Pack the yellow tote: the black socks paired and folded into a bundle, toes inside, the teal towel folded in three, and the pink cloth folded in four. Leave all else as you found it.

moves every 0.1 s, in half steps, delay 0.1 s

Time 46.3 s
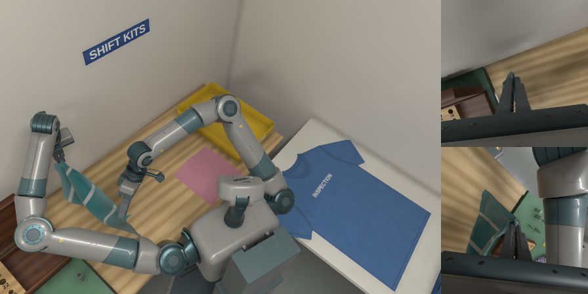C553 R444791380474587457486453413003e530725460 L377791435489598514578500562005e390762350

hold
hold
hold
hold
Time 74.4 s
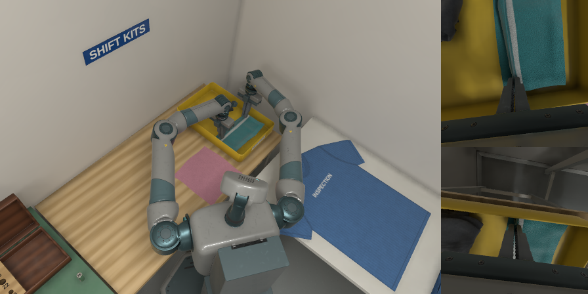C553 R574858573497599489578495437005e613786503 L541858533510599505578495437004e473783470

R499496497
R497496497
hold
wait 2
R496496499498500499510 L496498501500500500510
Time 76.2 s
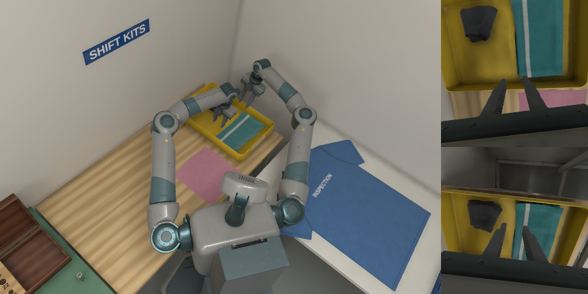C553 R568831570484599501572512432039e625771498 L534831533497599515582512444040e473763466

R487496357492540493509e572470464 L449496424491458490509
R488500349492542493500e563472465 L445500421491456490500
R487502347492544493508e552472468 L446500419490456492508
R487502347492544493500e543472469 L446500419490456492500
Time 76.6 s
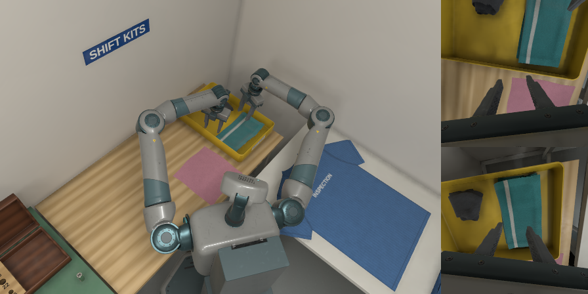C553 R567829546489599502554508416057e640764491 L526830521499599511594505466057e459759461

R487502347492544493507e531472473 L446500419488456492507
R486504348492546493500e519470477 L447504424490454492500
R482508349494548494504e509470482 L450508427489452494504
R475516355494550494500e493468489 L457516436491450497500
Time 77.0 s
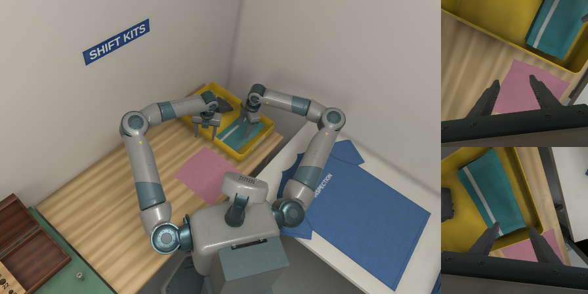C553 R564830516494600501525503403076e648756484 L515830505502600505600498497076e442756454

R468528359496554494500e475468498 L464526447490446499500
R460540369495560496500e457470506 L474538461494440500500
R452550374495562496500e440470514 L480548472496436501500
R448554379494564498500e423470519 L488552479497434501500
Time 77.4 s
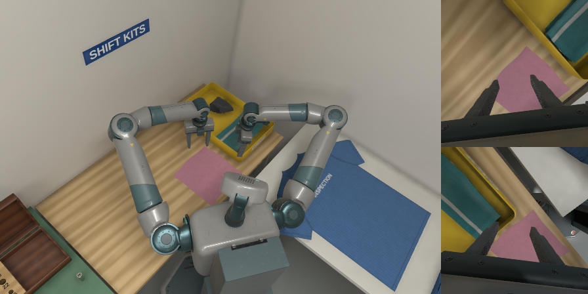C553 R559835492497600501491501400076e642750483 L509836496502600501595498532076e436755451

R445556380497564497500 L492554482499434502500
R446556383497566497500 L492556482499434502500
R446558383499564497500 L492556480499436502500
R460544411498550499500 L493542485499450502500
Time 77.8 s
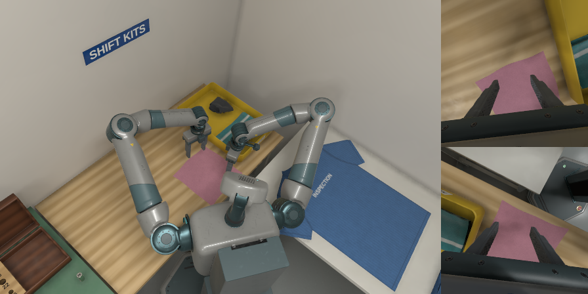C553 R550846471500600501453501412076e623744487 L508846493501600500574499567076e436756451

R478522450
R493506483
L503498499
hold
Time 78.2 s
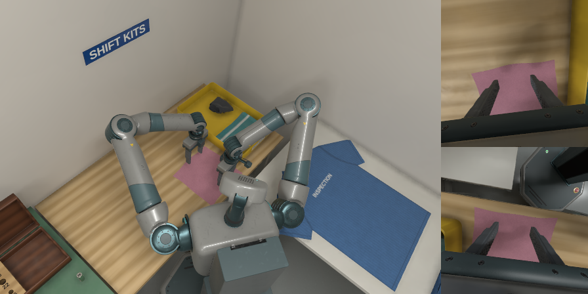C553 R546850462499600500438500421076e617743488 L507850492501600500562499578076e436757451

hold
R498524499501502498500 L498522499
R497558501501504498500e467532522 L496556499499502502500
R497576501e459544530 L494576500499504502500
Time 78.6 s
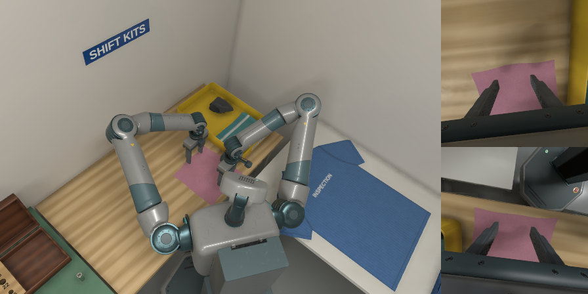C553 R545852462499600500438500422076e615745489 L507852492500600500562499578076e436759452

R497572503499502497500e463544527 L494572500
R498546499 L496546499
R499522497501500498460 L499520496502500501460
R501506496501498498460 L502504494500498500490
